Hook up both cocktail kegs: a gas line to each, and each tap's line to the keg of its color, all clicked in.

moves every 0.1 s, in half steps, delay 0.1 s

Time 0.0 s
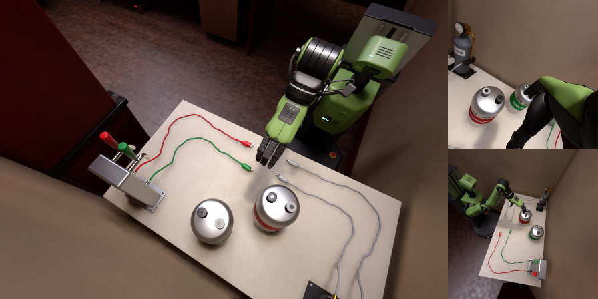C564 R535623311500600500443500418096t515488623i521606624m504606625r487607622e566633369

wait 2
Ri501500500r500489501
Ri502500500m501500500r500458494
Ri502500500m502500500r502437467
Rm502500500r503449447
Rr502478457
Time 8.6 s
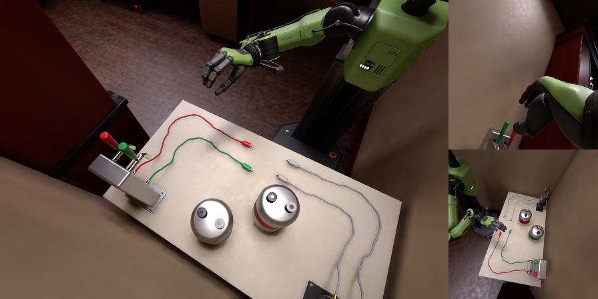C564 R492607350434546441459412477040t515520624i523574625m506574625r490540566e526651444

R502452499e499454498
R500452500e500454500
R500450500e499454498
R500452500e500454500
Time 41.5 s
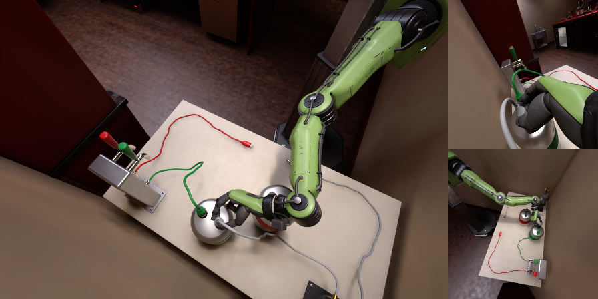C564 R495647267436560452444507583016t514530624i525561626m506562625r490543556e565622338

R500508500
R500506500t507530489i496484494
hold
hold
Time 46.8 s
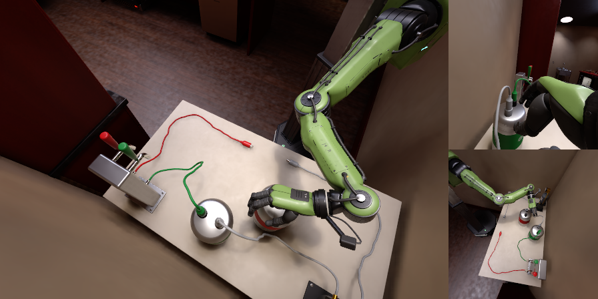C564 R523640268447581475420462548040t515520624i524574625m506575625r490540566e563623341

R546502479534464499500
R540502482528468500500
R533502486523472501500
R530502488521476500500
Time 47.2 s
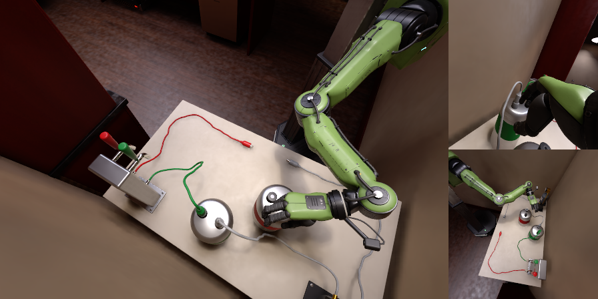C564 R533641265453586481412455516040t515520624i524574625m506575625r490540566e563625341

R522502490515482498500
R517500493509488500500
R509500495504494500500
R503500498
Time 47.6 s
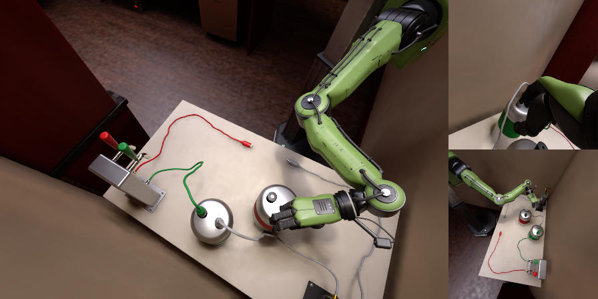C564 R537642263455588485411454502040t515520624i524574625m506575625r490540566e564625341

hold
R500500500500500500500
B500500501
B500500508
B500500518
B500500523
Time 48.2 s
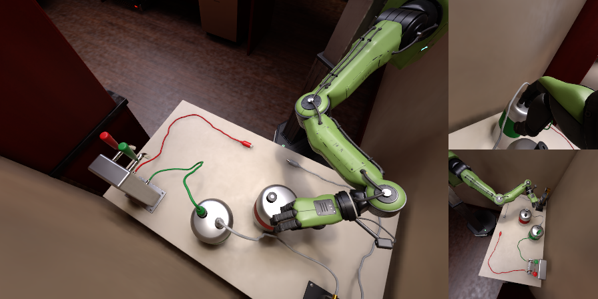C564 R539642261455588484411455500040t515520624i524574625m506575625r490540566e566626339

B500500515
B497500507
B490500507
B481500514
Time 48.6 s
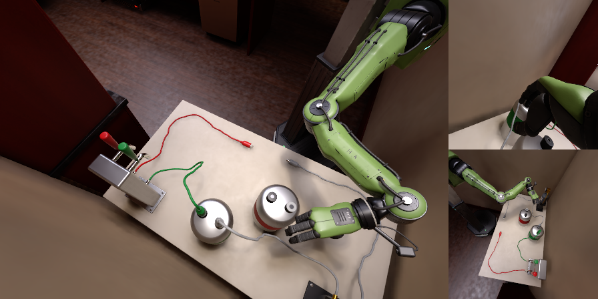C564 R546642257456588483411454496040t515520624i524574625m506575625r490540566e568626337

B473500521
R502496503 B466499528
B458499534
R503500501 B452498539
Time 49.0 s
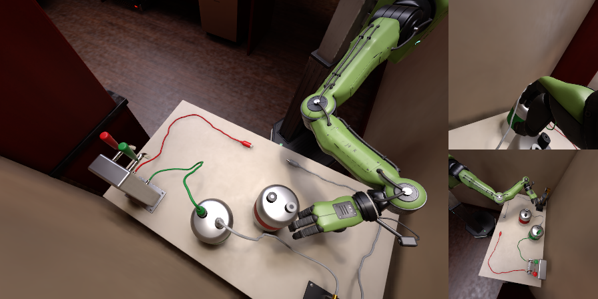C564 R551642260457588480412454490040t515520624i524574625m506575625r490540566e568626342

B446498543
R501498502500498500500 B440497548
B435497551
B433497554
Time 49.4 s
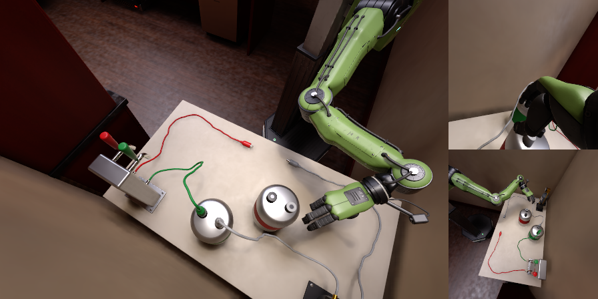C564 R560642266460588475413454480040t515520624i524574625m506575625r490540566e567626349

R498500501 B430496556
B427496558
B426496558
B426496558
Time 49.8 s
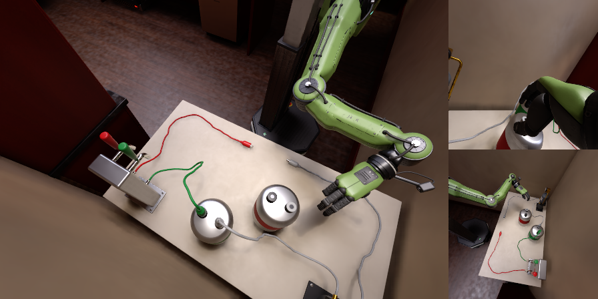C564 R570642277464588469418454466040t515520624i524574625m506575625r490540566e564626359

B426496559
B428496557
B431496555
B434496553
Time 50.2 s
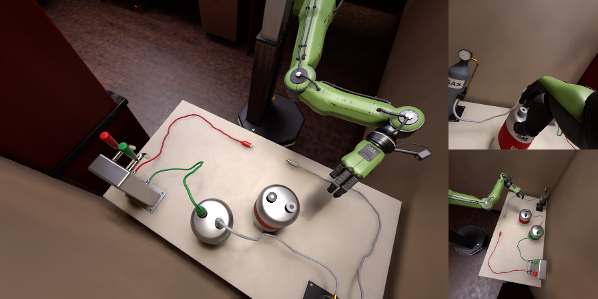C564 R579642289470588463425454452040t515520624i524574625m506575625r490540566e558626369

B438497548
B443497543
B449498540
B456498535
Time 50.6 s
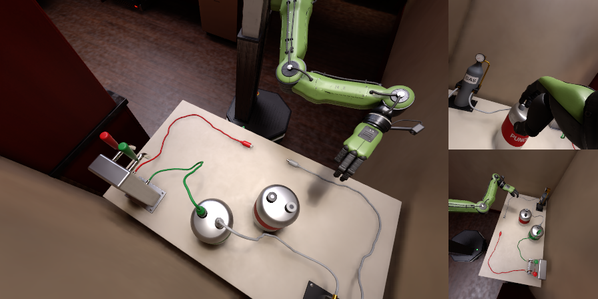C564 R584642301476588459433454442040t515520624i524574625m506575625r490540566e553626377

B463498529
B470499523
R502502499 B477499516
R499500498500502500500 B485499510
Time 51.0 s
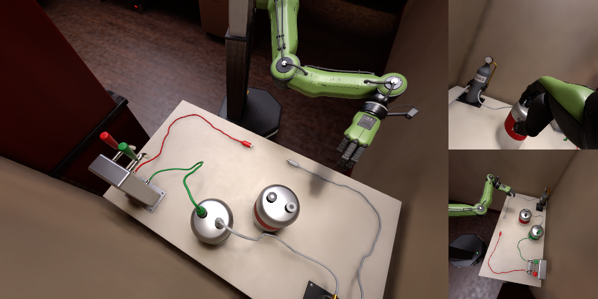C564 R587642309480588457439454435040t515520624i524574625m506575625r490540566e548626382

R499500498 B494499506
hold
hold
hold
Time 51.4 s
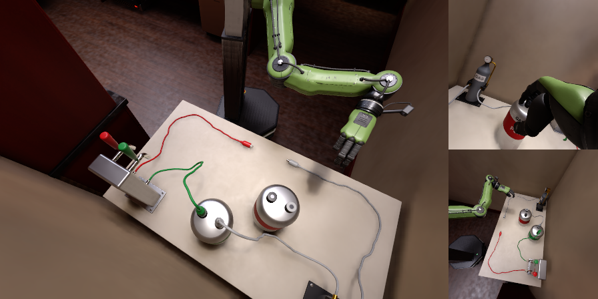C564 R586642310480588457439454435040t515520624i524574625m506575625r490540566e547626382

hold
hold
hold
hold
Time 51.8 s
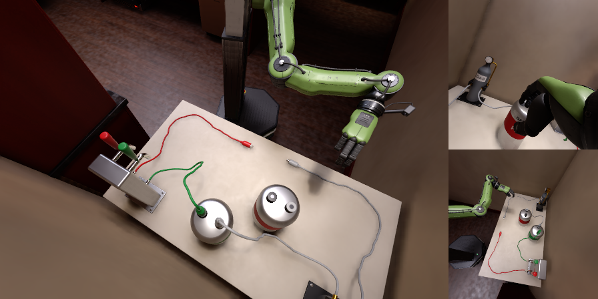C564 R587642310480588457439454435040t515520624i524574625m506575625r490540566e547626382

hold
hold
R500520509509500504500 B500500500
R503544517520500507500
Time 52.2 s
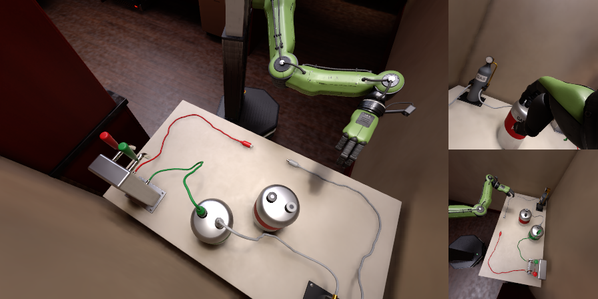C564 R587642310481588457439454435040t515520624i524574625m506575625r490540566e548626382

R505568525529500511500
R505584529535498513500
R503598535540498514500
R502606540544498517500
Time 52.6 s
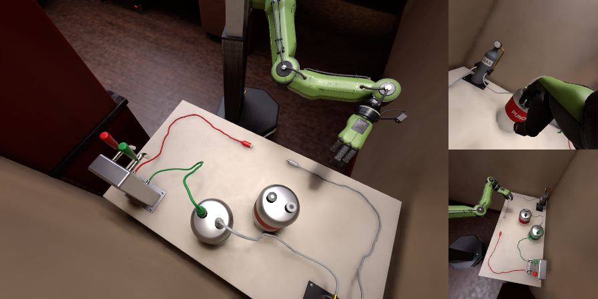C564 R588657316473594477443465425040t515520624i524574625m506575625r490540566e553634386

R501610543544496517500
R500606541542496513500
R495598535535496513500
R490588531526498510500
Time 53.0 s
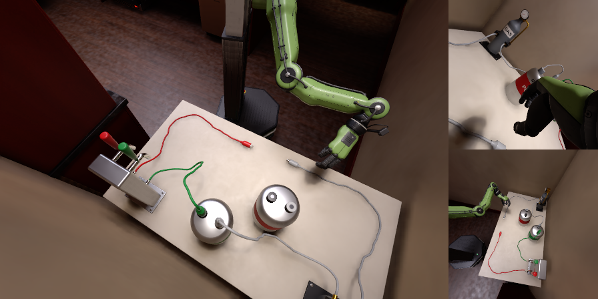C564 R587677325464593502447482417040t515520624i524574625m506575625r490540566e558641390

R486572524518498508500
R485560518510500506500
R484546512505500504500
R485532506
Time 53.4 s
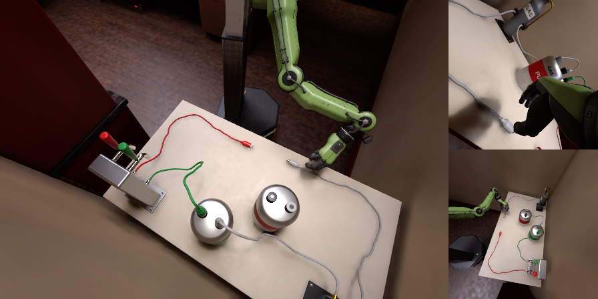C564 R584693331458589515449491414040t515520624i524574625m506575625r490540566e561647393

R492516502
hold
hold
hold
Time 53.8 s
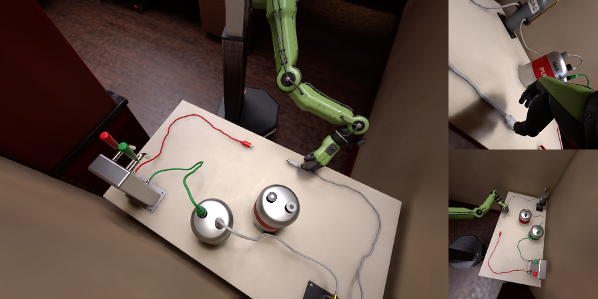C564 R582698331457589516449491414040t515520624i524574625m506575625r490540566e560648394

R492512502498500501500
R487526505
R479540507499502503500
R477544508
R477542508
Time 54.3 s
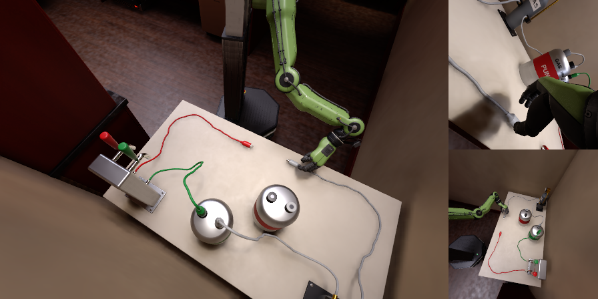C564 R580703332456588516449490415040t515520624i524574625m506575625r490540566e559650395

R481536506501500502500
R485530506
R491522505t500504500i500496500m500496500
R495510503t500505500i500495500m500495500
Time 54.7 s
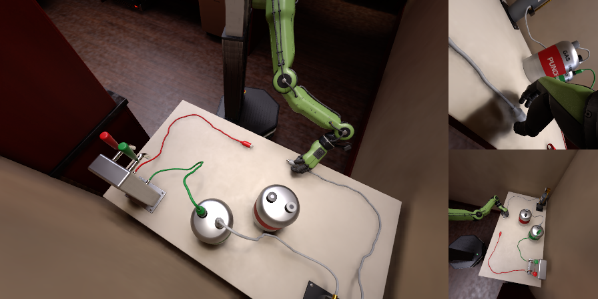C564 R575711334455588516449489415040t515520624i524574625m506574625r490540566e557653397

Rm500495500
Rt501504500i500495500m500495500
Rt501503500i500495500m500495500
Rt501503500i500495500m500495500
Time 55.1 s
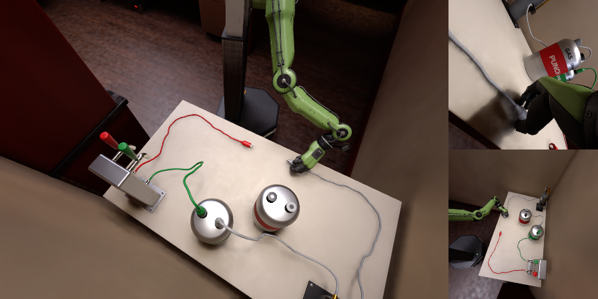C564 R575712334455588516449489415028t514525624i524568625m506568625r490540566e557653397

Rt501504500i500495500m500495500
Ri500495500m500495500
Rt500501500i500495500m500495500
Rt500499500m500501500
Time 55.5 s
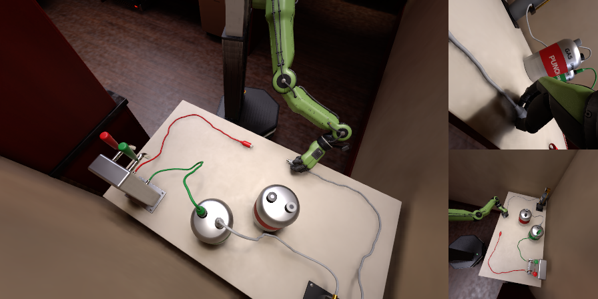C564 R575712334455588516449489415021t515527624i524563626m506563626r490540566e557653397

Rt501511498i499495499m500496498r500500499
R500502500500500500500t502522494i498491497m500491496r500500497
Rt503530489i497487495m499486494
Rt503528490r500500497
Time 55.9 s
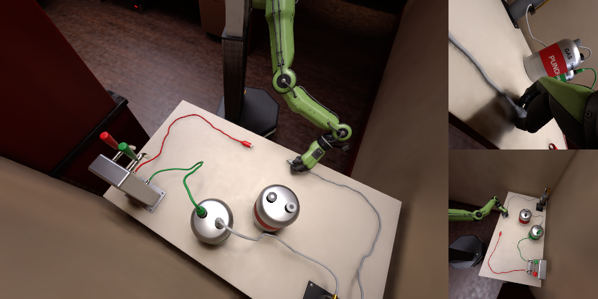C564 R575712334455588516449489415018t515529624i524562626m507562625r490541564e557653397

Rt502525491r500500497
Rt502520494i499489496m500489496
Rr500500497
R501496502t502522493
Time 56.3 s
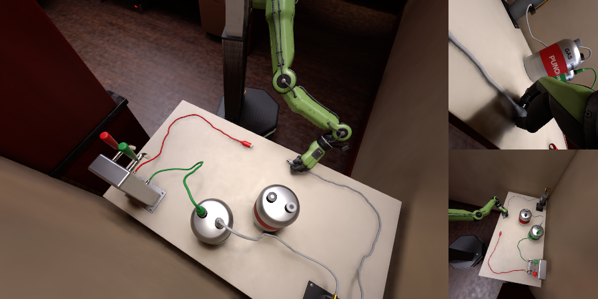C564 R575712334455588516449489415018t515529624i524561626m506562625r490541560e557653397

R504476500499500503500t502525492i498487496m499487495r500501497
R505450497497500504500t502523492i498489496m499488495
R506420490494504506500t502520493m499489495r500501498
R504402482489508504500i498490496r500501499
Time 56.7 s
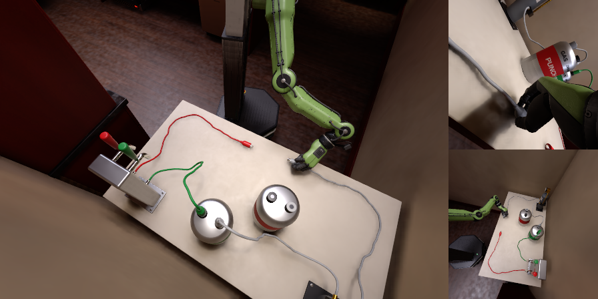C564 R576705333453587515449487415017t515529624i524561626m506562626r490541557e556651395

R495394462475516496500t502522493i498489496
R482396444460526490500t502525491i498488496m500488495r500501499
R472404433453530485500t503528490i498487495m500487494
R467414436450532484500t503529489i497486495m500486494
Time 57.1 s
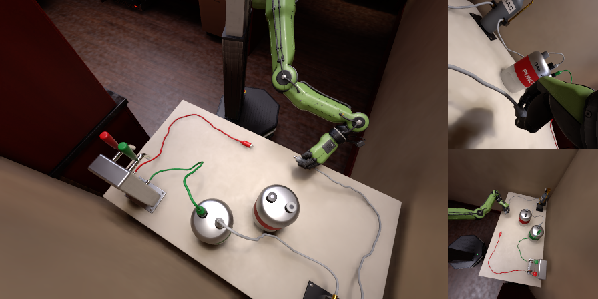C564 R574684324458591502437473428017t515529624i524561625m506561625r490543556e553641389

R465422437449532483500
R464426440450530480500
R465430442450528480500
R464432444449528478500
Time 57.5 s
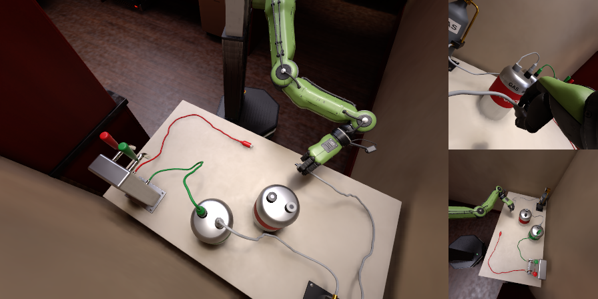C564 R568669311467592481421462452017t515529624i524561625m507561625r490543556e551634386

R464434444448526477500
R462434445450526476500
R463438447449524474500
R463440450448522472500
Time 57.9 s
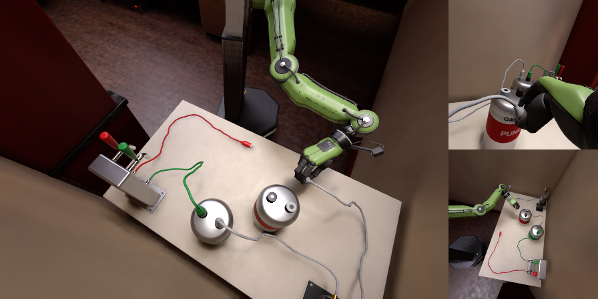C564 R561655298476585453408465483017t514529624i523561625m507561625r490543556e549627383

R464444452448520472500
R465450453449518471500
R467460457453516474500
R470470462459512475500
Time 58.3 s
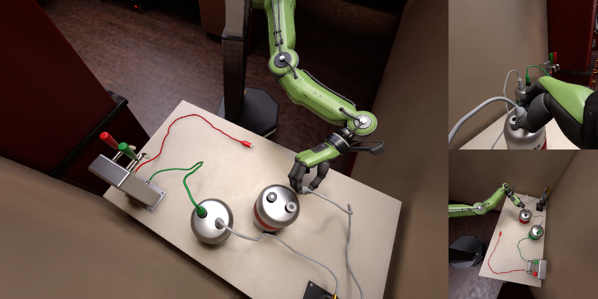C564 R553643287482567428402482508017t514529624i523561625m507561625r490543556e547621381

R476490470466510480500
R481510479472506483500e498506501
R491526489485502490500e499506503
R496528497
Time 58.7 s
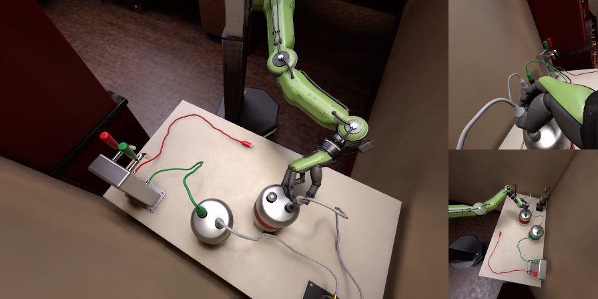C564 R548640279486548414401502517017t514529624i523561625m507562626r490543556e546620381

R500524504t505526491i498489496m498487494
Rt505528490i498488496m498486494
Rt505529489i498487495m499485493
hold
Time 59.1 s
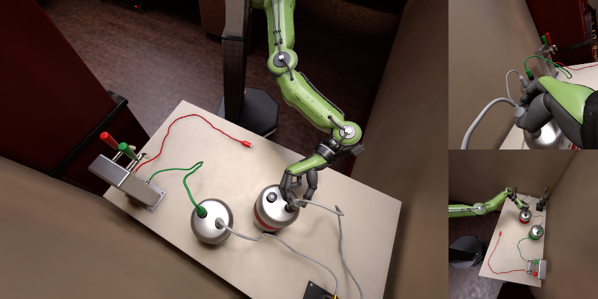C564 R548644279487548413401503517017t514529624i523561625m506561625r490543556e546621381

hold
hold
hold
hold
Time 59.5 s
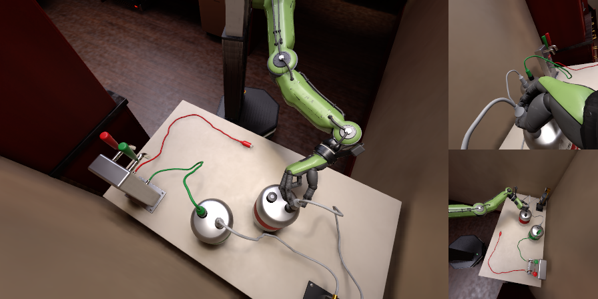C564 R548644279487548413401503517017t515529624i524561625m507561625r490543556e546621381

R500498500
hold
R500502500501500497500
R501508502503502494500
R502512503503502494500
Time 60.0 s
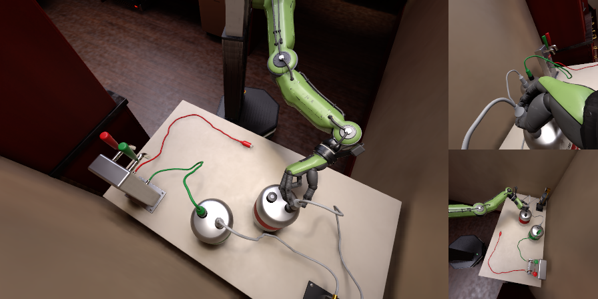C564 R547644279487548414401503517017t515529624i524561625m507561625r490543556e546621381

R501512502
R501510502
R498508501
R500508500
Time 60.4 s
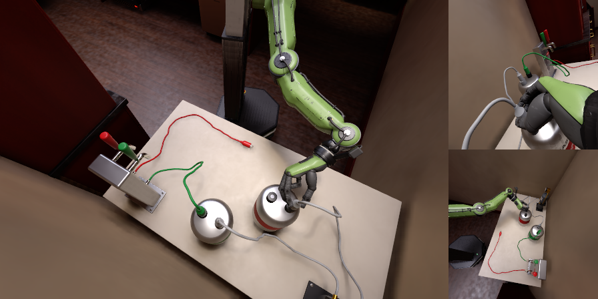C564 R548647279487550414402506518017t515529624i524561625m507561625r490543556e547622381

R501510502
R501508502
hold
hold
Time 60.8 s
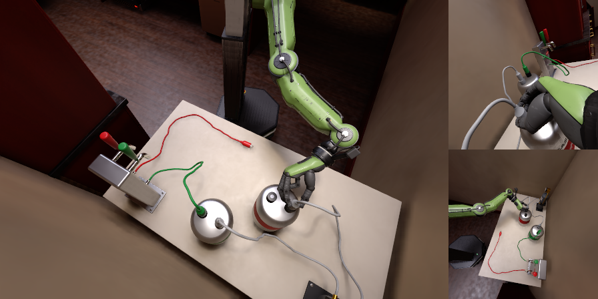C564 R547649279487550414402506518017t514529624i524561625m507562626r490543556e547623382

hold
R503500501t507529489m498484493
R500506500t508540480i497481492m498478488
R500514500t509546474i496478490m498475486
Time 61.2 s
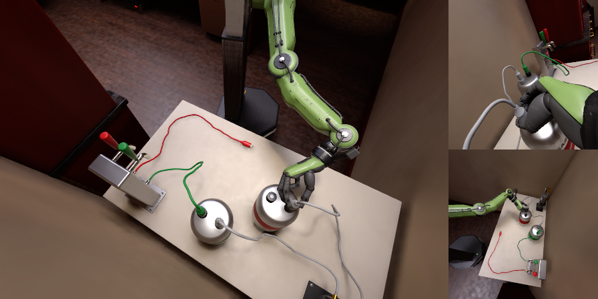C564 R547649279487550414402506518017t514529624i524561625m507562626r490543556e547623382

R501522497500496500500
R504526495499494498500i497476489m502477488
R505536493501494497500i500475489
R508546489503492496500
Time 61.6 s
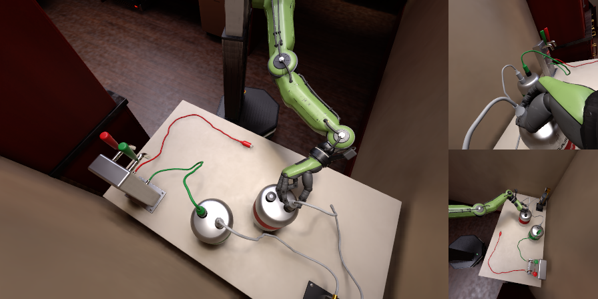C564 R547651280488549414401505516016t515530624i520561625m505561625r490543556e547624382

R508550486503492498500t505545475
R506554483503492498500
hold
hold
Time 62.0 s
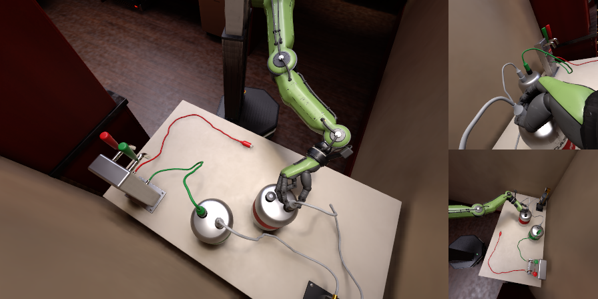C564 R547652280492548413401506513016t518530624i525561625m508562624r490543556e547625382

R506552485
R506552485
R506550485t503543477i495477490m496477489
R505538488506500499500t501536483i496481492m497481492
R504524491506504499500t500529488i498484494m497484494r500501499
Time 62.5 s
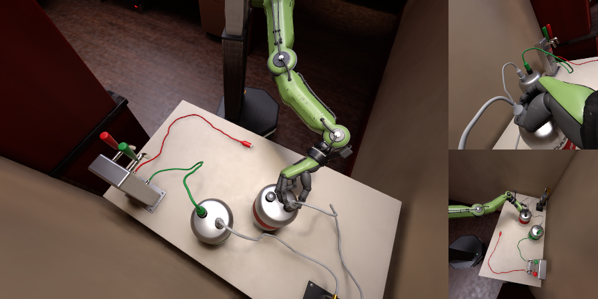C564 R547652280492548413401506512016t519531624i522562626m509562624r490543556e547625382

R505512493503506498500t499521493i500487496m496487496
R503500496502506499500t498518495i498489497m496489497
R501494497502506499500t498515496i498490497m497490497r500500501
R501488497t500513496i498491497m499490497
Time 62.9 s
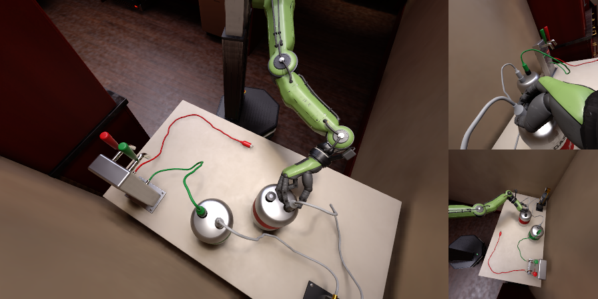C564 R547651280488550414402505517017t517530624i525562626m507564625r490544555e547624382

R503484496499502498500t502512497i498492497m500490497
R503482498t503511497m500491497
R502482499
Rt505510498i499493498
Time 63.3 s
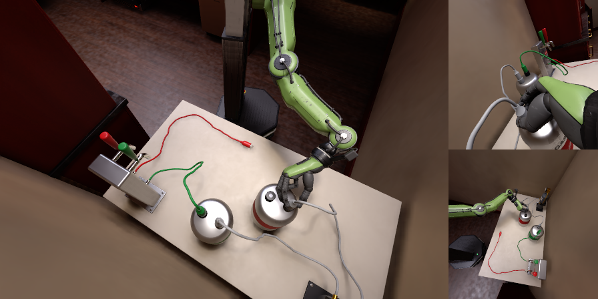C564 R547650280486551415402506519018t513530624i523562626m506564626r490544556e547623382

Rt506510498
Rt507510498m500491497
Rt505507499i500495499m500493498
Rt501502499i500499499m500498499
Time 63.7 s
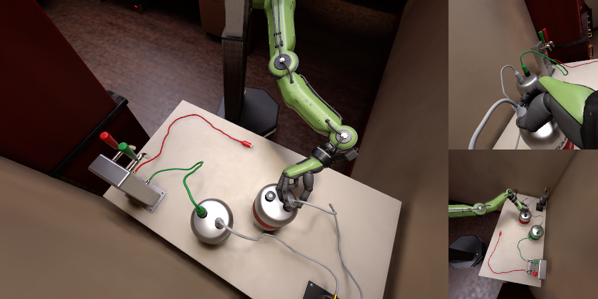C564 R547650280486551415402506519018t514530624i523562626m506564626r490544556e547623382

R503490501t499499500i500501500m500501500
Rt499498500i500503500m500502500
Rt499497500i500505501m500502500
Rt499495500i500505500m500503499
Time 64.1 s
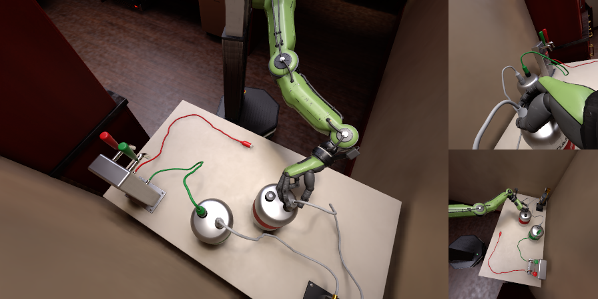C564 R547649279487550415402506519022t513528624i523563626m506567627r490544556e547622381

Rt501495500i500507500m500505499r500498504
Rm500503499r500497506
Ri500503500r500497507
Rt501499500r500499505
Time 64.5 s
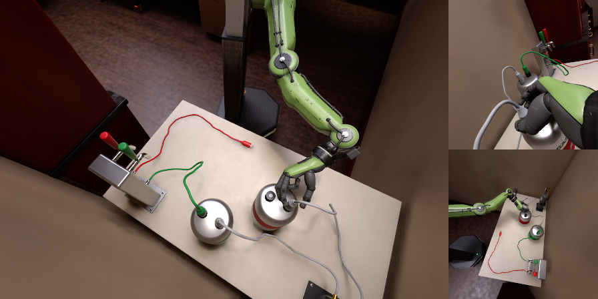C564 R547649279487550415402506519033t514523624i524571626m507571626r490541560e547622381

R500498504500502500500r500500504
R504486519502508503500
R511474535502512508500t501496500i500503500m500503500
R527474556506508519500
